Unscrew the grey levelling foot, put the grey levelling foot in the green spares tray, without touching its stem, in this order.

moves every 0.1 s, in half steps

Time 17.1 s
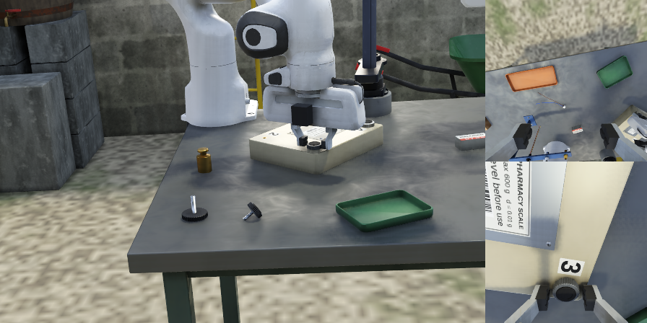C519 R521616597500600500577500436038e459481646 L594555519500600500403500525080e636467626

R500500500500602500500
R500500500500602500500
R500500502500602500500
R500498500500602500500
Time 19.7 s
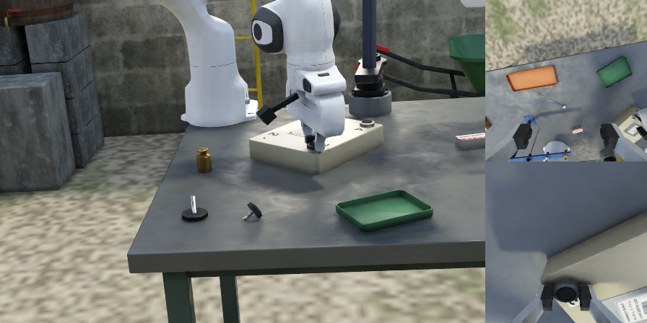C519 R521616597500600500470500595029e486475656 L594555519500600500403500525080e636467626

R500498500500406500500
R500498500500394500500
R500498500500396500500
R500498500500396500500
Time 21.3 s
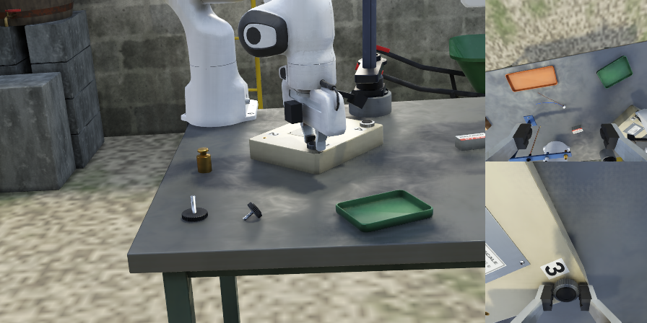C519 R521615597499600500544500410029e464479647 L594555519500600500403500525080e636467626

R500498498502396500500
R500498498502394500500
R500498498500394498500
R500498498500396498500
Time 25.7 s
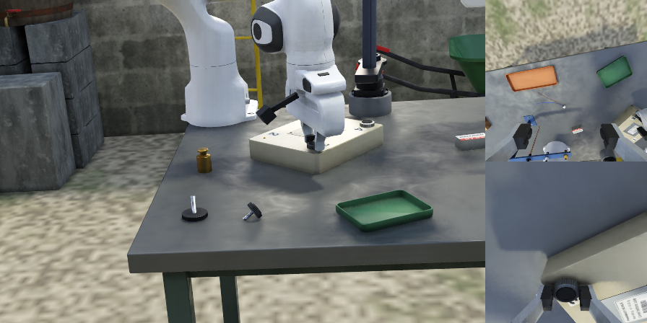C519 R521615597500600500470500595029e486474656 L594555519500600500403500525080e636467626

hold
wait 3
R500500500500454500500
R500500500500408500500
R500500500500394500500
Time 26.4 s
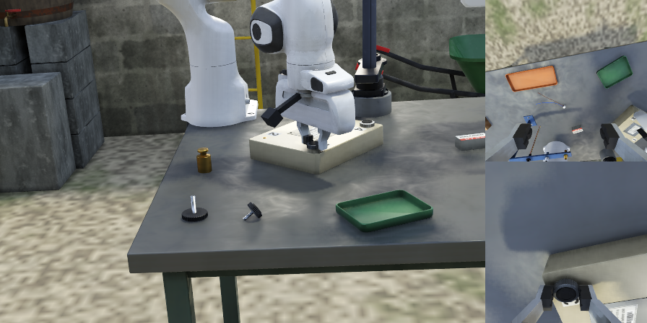C519 R521615597500600500438500579029e484475655 L594555519500600500403500525080e636467626

R500500500500394500500
R500500500500394500500
R500500500500396500500e473504489
R500500500500396500500
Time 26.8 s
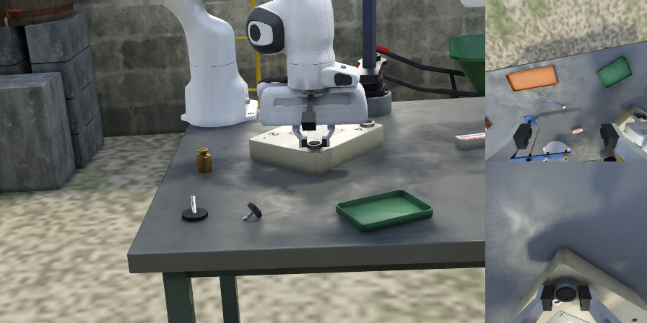C519 R521615597500600500400500507029e479475653 L594555519500600500403500525080e636467626

R500500500500394500500
R500500500500394500500
R500500500500396500500
R500500500500396500500
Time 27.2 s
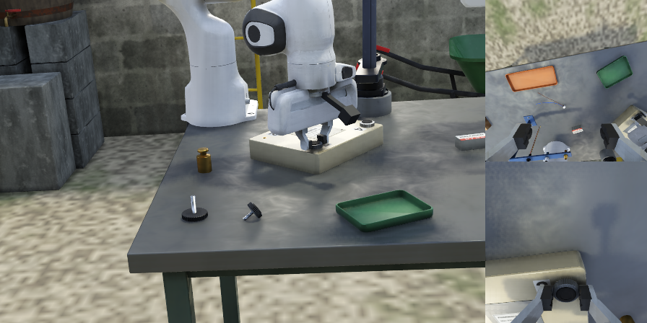C519 R521615597500600500428500430029e474476651 L594555519500600500403500525080e636467626

R500500500500394500500
R500500500500394500500
R500500500502396500500e465510488
R500500500502396500500e463512487
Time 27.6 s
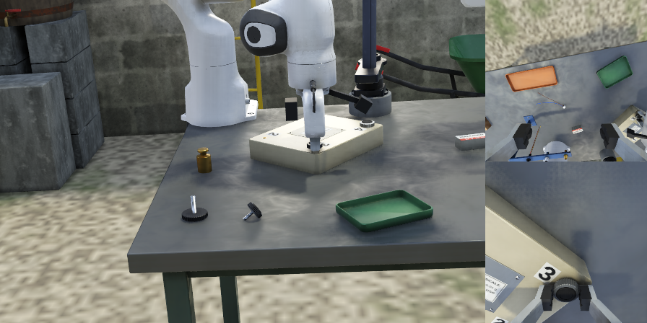C519 R521615597499600500503500400029e467478648 L594555519500600500403500525080e636467626

R500500500500394498500
R500500498500394498500
R500500498500396500500
R500500498500396500500
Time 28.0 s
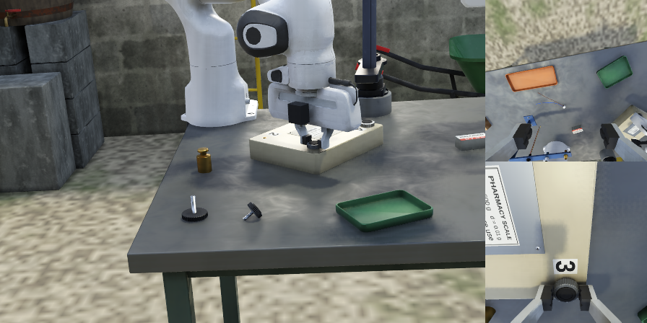C519 R521615597500600500576500436029e460481646 L594555519500600500403500525080e636467626

R500500498500396500500
R500500498500396500500
R500500498500394500500
R500500498500394500500
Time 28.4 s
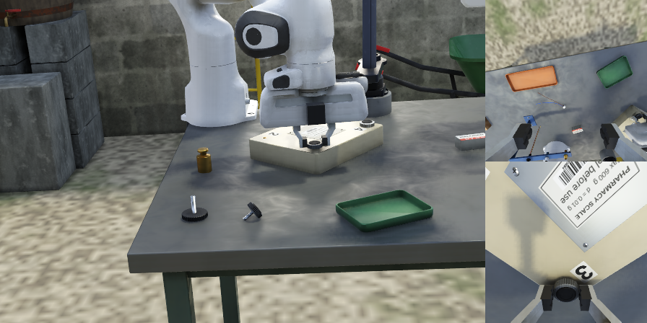C519 R521615597500600500599500514029e453484644 L594555519500600500403500525080e636467626

R500500498502396500500e461524489
R500500498500396500500
R500500498500404500510
R502500498500444500509
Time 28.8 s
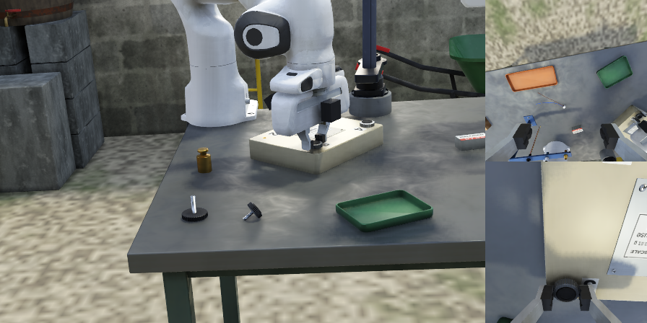C519 R521615597500600500559500581029e446488643 L594555519500600500403500525080e636467626

R502500498500496500500
R500502502500550500500
R498502502500590500500
R500500502500604500500
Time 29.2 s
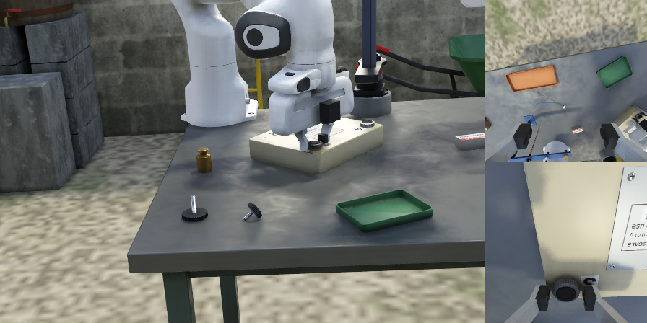C519 R521615597500600500580500560038e448487643 L594555519500600500403500525080e636467626

R500500500500604500500
R500500500500604500500
R500500500500604500500
R500500500500604500500e526488507
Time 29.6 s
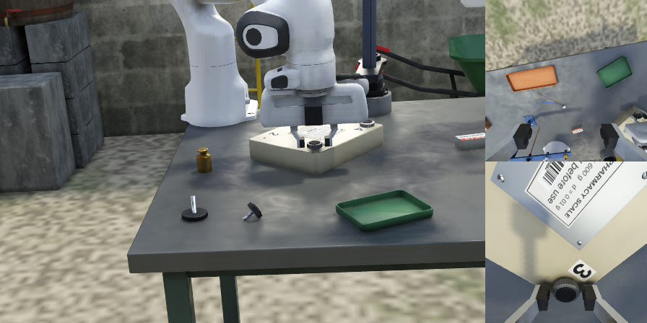C519 R521615597500600501598500482038e456483645 L594555519500600500403500525080e636467626

R500500500498604500500e524488508
R500500500498602500500e528486509
R500500500500602500500
R500500500500602500500
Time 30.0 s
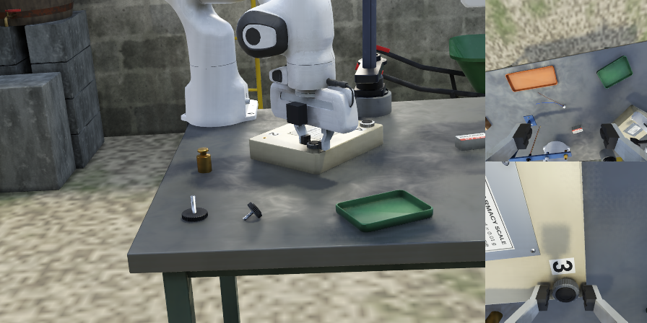C519 R521615596500600500554500416038e462480647 L594555519500600500403500525080e636467626

R500500500500602500500
R500500500500602500500
R500500500500604500500
R500498500498604500500
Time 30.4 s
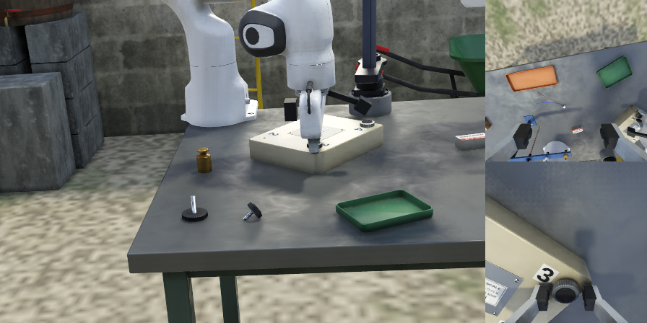C519 R521615597500600500476501403038e469478649 L594555519500600500403500525080e636467626

R500498500500602500500
R500500502500602502500
R500502502500602502500
R502500500500602500500
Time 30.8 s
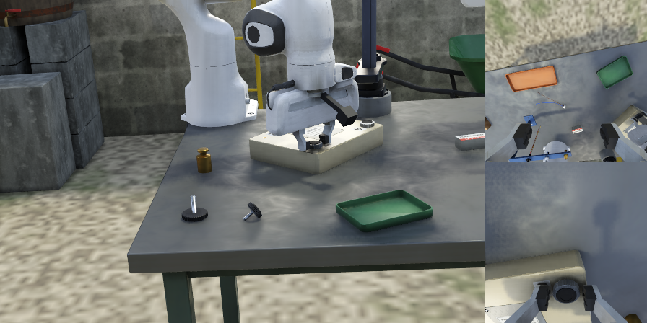C519 R521615597500600500413500451038e475476651 L594555519500600500403500525080e636467626

R500500500500602500500
R500500500500602500500
R500498500500602500500
R500498500500602502500
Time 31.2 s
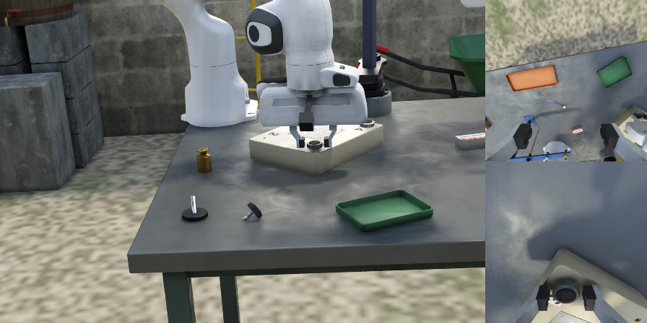C519 R521615597501600500405501530038e480475653 L594555519500600500403500525080e636467626

R500500500500602502500
R500500500500604500500e516498507
R500500500500598500489e513498506
R500500500500566502500e511498506
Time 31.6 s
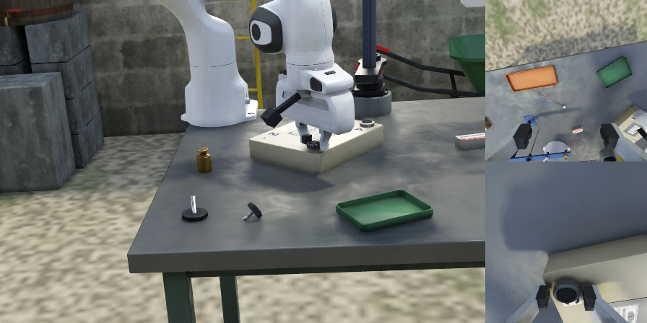C519 R521615596500600500455500590033e484475655 L594555519500600500403500525080e636467626

R500500502500532500500
R502500500500512500495
hold
hold
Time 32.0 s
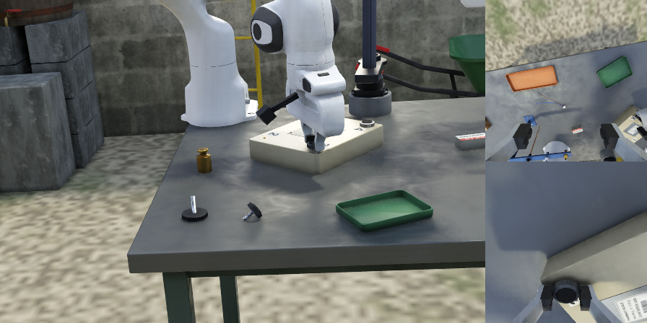C519 R521615597500600500470500595029e485475656 L594555519500600500403500525080e636467626

hold
hold
R502500500500454500500
R502500500500406500500
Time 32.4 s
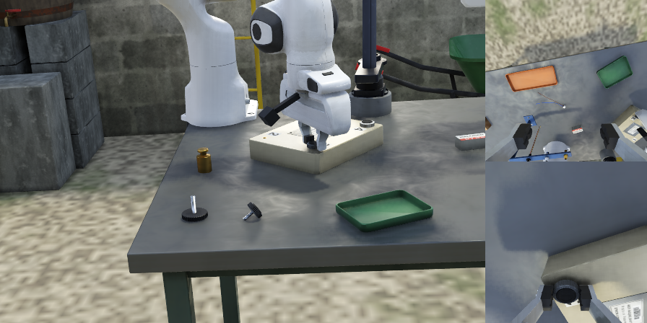C519 R521615597500600500447500585029e484475655 L594555519500600500403500525080e636467626

R500500500500392500500
R500500500500394500500
R500500500500394500500
R500500500500394500500
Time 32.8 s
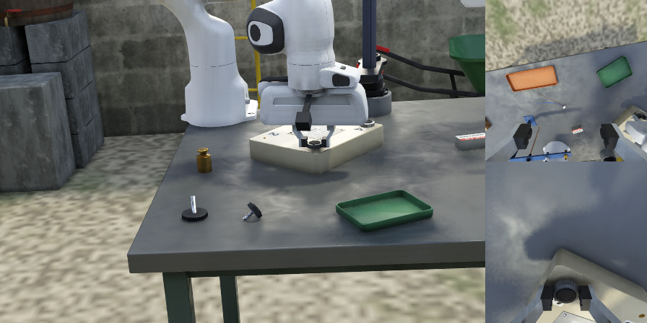C519 R521615596500600500401500517029e480475653 L594555519500600500403500525080e636467626

R500500500500396500500
R500500500500396500500
R498500500500394500500e470506490
R498500500500394500500
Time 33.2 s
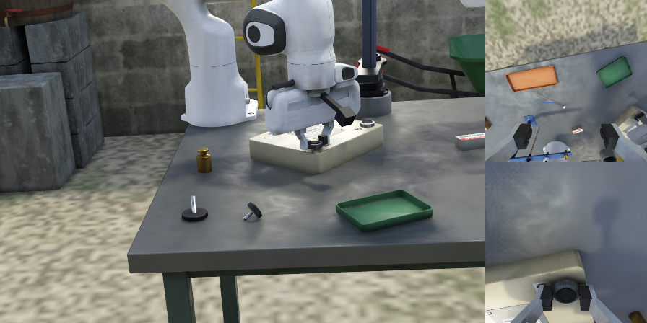C519 R521615597500600500422500438029e475476651 L594555519500600500403500525080e636467626

R498500500500396500500
R500500500500396500500
R500500500500394500500
R498500500500394500500
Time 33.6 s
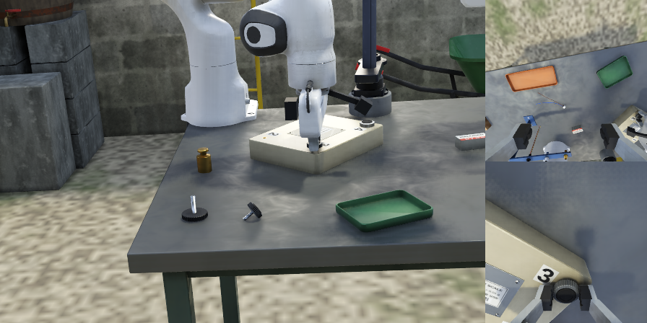C519 R521615597500600500494500400029e469478649 L594555519500600500403500525080e636467626

R498500500500396500500
R498500500502396500500
R500500498502394500500
R500500498500394500500e461516487
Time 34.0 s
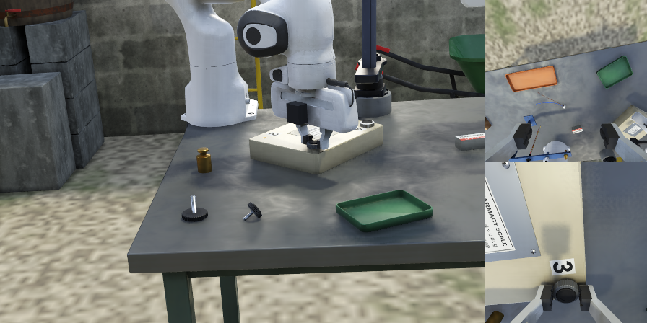C519 R521615597500600500570500428029e462480647 L594555519500600500403500525080e636467626

R500500498500396500500
R500500498500396500500
R500500498500396500500
R500500498500396500500
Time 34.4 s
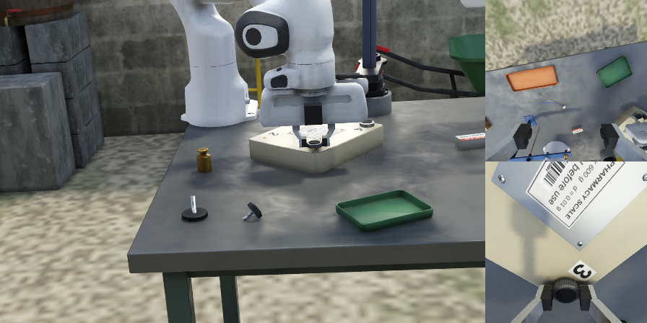C519 R521615597500600500600500503029e454483645 L594555519500600500403500525080e636467626

R500500498500394500500
R502500498500394500500
R502500498500396500500
R502500498500404500510
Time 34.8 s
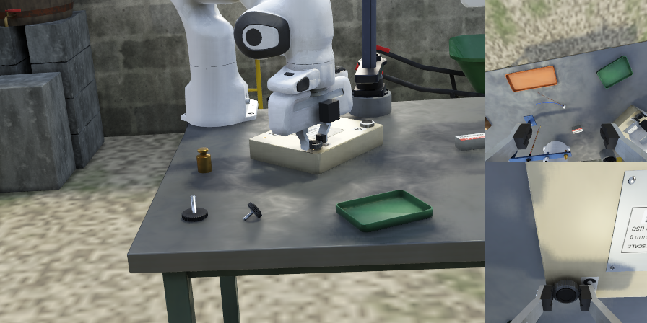C519 R521615597500600500565500576029e447487643 L594555519500600500403500525080e636467626

R502500498500444500509
R502500500500496500500
R500500502500550500500e509494502
R500500500500590500500
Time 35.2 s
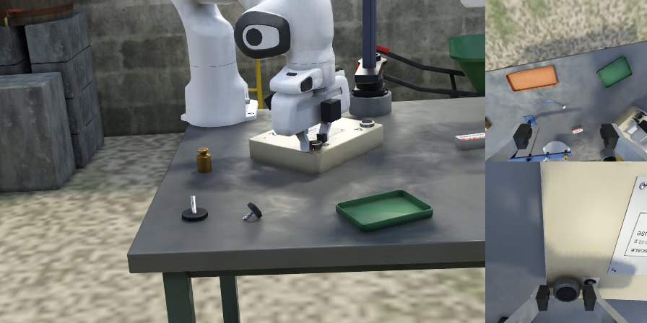C519 R521615597500600500573500568038e446488643 L594555519500600500403500525080e636467626

R500500500500604500500
R500500500500604500500
R500500502500604500500
R500500500500604500500
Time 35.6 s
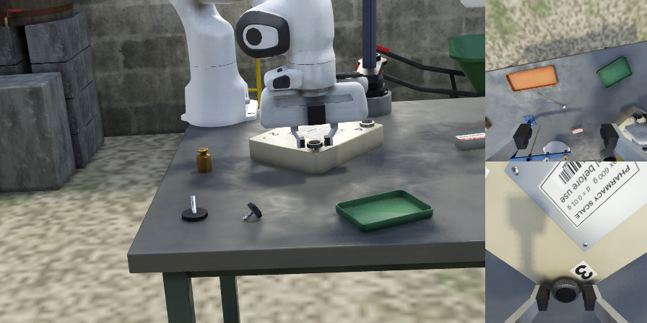C519 R521615597500600500600500493038e453484644 L594555519500600500403500525080e636467626

R500500500500604500500
R500500500500604500500
R500500500500602500500
R500500500500602500500
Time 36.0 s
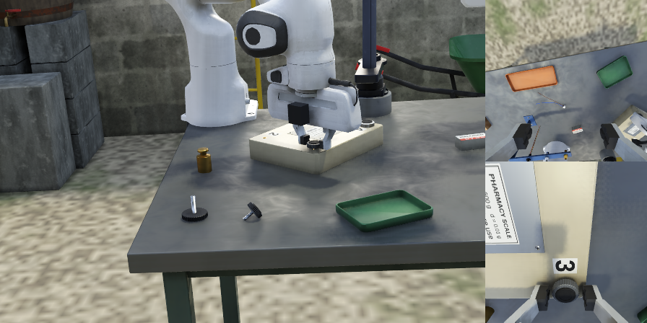C519 R521615596500600501563500422038e461481646 L594555519500600500403500525080e636467626

R500500500498602500500
R500500502498602500500
R500498500500602500500
R500498500500604500500e522492508
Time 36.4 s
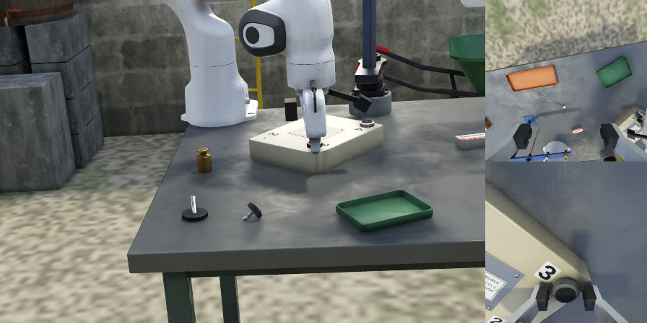C519 R521615596500600500486500401038e468478649 L594555519500600500403500525080e636467626

R500500500500604500500
R500500500500602500500
R500500500500602500500
R500500502500602500500
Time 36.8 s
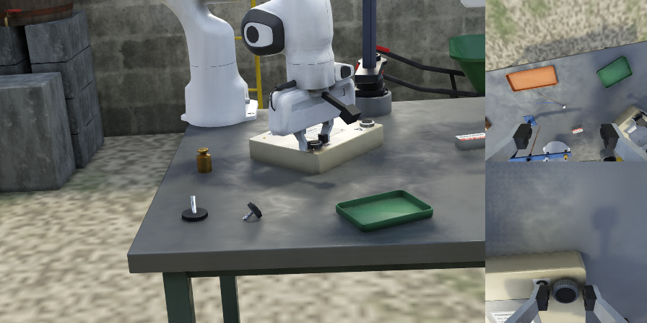C519 R521615597501600500418500442038e473476651 L594555519500600500403500525080e636467626

R500500500500602502500
R500500500500602502500
R500500500500602500500
R500498500500602500500
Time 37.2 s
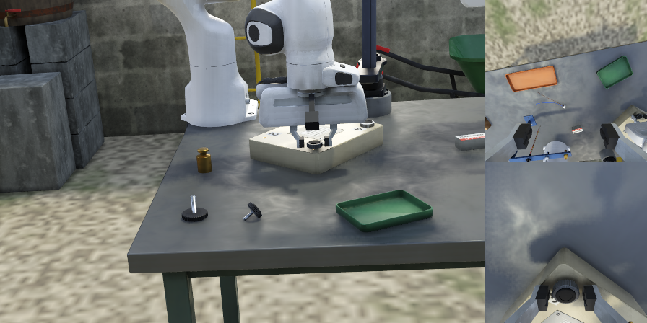C519 R521615597500600500402500520038e479475653 L594555519500600500403500525080e636467626

R500498500500602500500
R502500500500602500500
R500500500500604502500
R500500500500598502489
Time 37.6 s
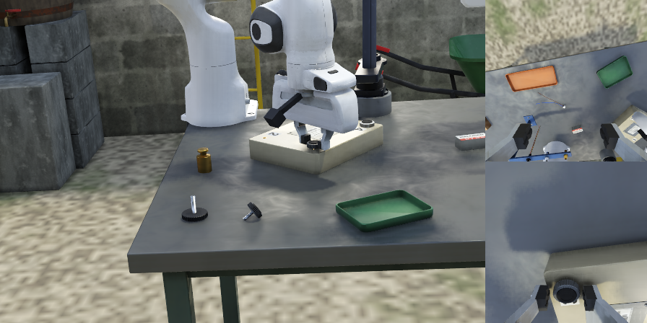C519 R521615596500600500447500585038e484475655 L594555519500600500403500525080e636467626

R500500500500566500500
R500500502500534500500
hold
R502500500498500500495
